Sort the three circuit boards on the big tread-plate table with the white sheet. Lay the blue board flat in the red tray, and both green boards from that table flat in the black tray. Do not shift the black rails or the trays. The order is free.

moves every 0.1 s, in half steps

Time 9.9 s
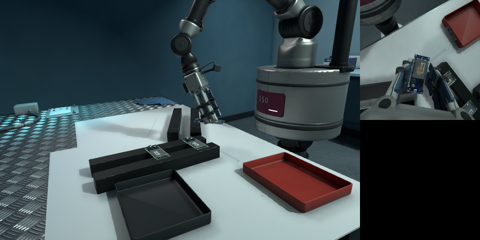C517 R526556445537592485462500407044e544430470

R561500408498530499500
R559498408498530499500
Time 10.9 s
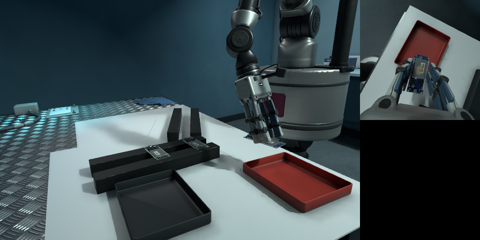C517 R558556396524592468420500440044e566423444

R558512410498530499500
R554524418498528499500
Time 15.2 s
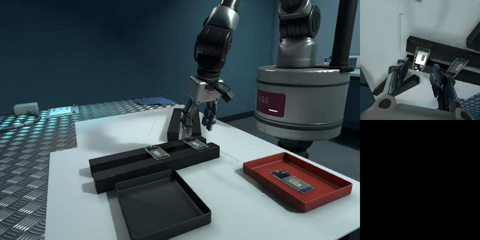C517 R511556423483594529413500450064e560433440

hold
R499502502
R490512518
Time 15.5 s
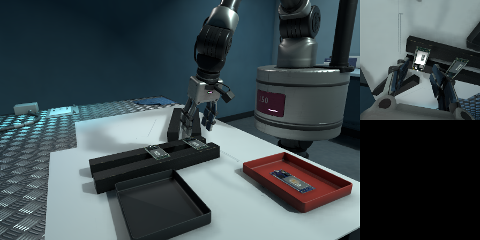C517 R511557423483594529413500450064e560433440

R480526536
R480538538
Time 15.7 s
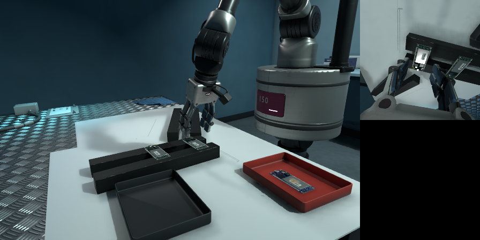C517 R509559426483594529413500450064e557434441

R488544525
R494540511
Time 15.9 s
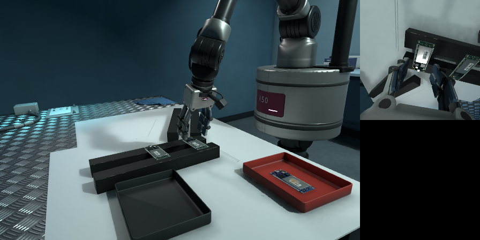C517 R507564429483594529413500450064e555437442

R499530504
R500516500
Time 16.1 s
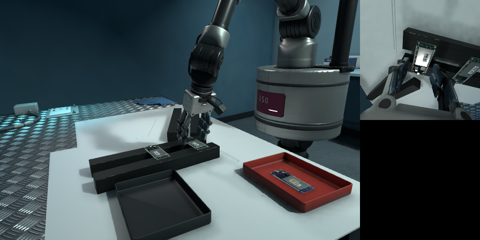C517 R507567430483594529413500450064e554440441

hold
hold
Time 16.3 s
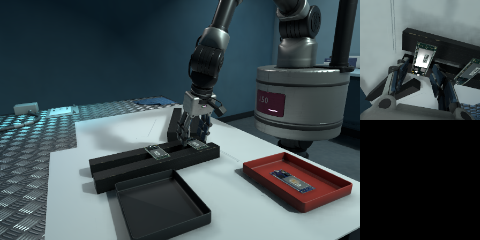C517 R507568430483594529413500450064e553440441

R500500500500500500475
hold
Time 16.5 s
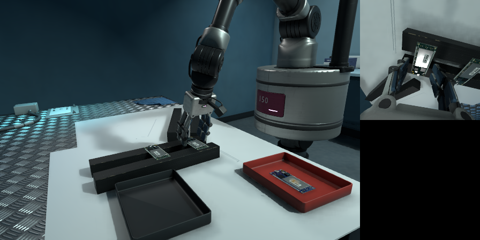C517 R507568430483594529413500450064e553440441

hold
hold
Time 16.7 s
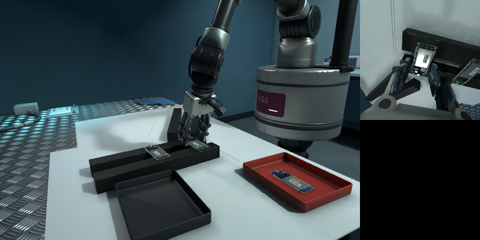C517 R507568430483594529413500450051e553440441

hold
hold
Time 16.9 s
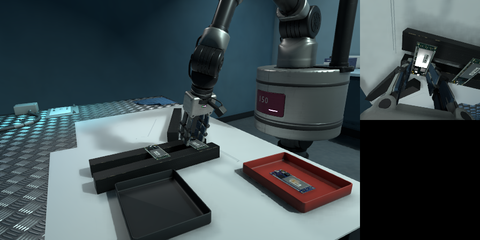C517 R507568430483594529413500450044e553440441

R500498500
R500484500500500500493
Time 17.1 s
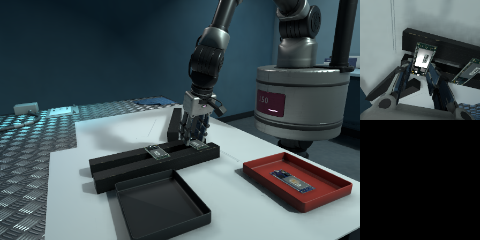C517 R507568430483594529413500450044e553440441

R500468500500500500504
R500454500
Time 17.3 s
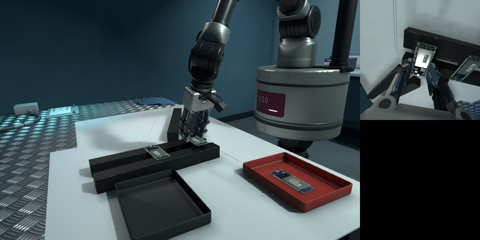C517 R507564430483594529413500450044e554438442

R500450500
R500466500
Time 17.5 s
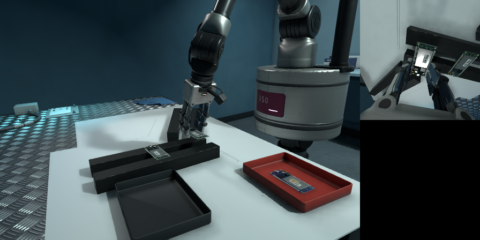C517 R507558430483594529413499450044e556434443

R500486500
hold
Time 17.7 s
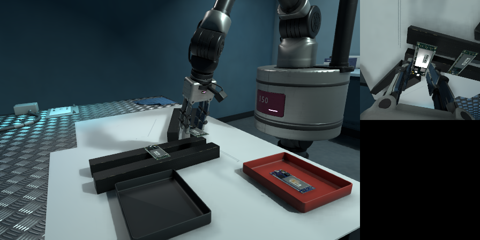C517 R507558430483594529413500450044e557433443

hold
hold
hold
